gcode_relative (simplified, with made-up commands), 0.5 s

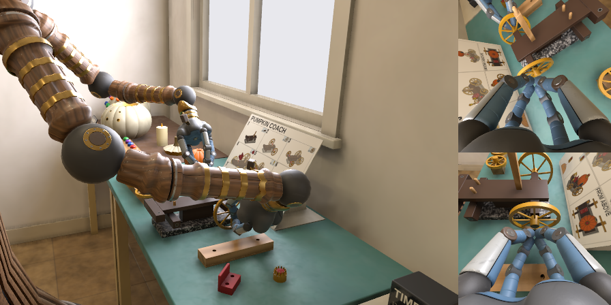R 630 -361 61, -5 79 -62, 73 -39 -56, 6, tips 0 -13 179, 13 0 179, 0 13 179, -13 0 179. L 619 -90 122, 2 -66 -75, -97 -20 16, 7, tips 0 13 180, 13 0 179, 0 -13 179, -13 0 179. Base. Camera 196 -1237 546, 39 87 -29, 91 -40 3

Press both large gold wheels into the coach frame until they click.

T1 G91 G1 X0.0 Y0.0 Z0.0 A0.0 B0.0 C0.0 S5.5
T2 G91 G1 X-6.4 Y-3.7 Z-55.8 A-6.5 B21.8 C20.5 S5.7
T2 M100 (thumb) 0.0 0.9 -0.5
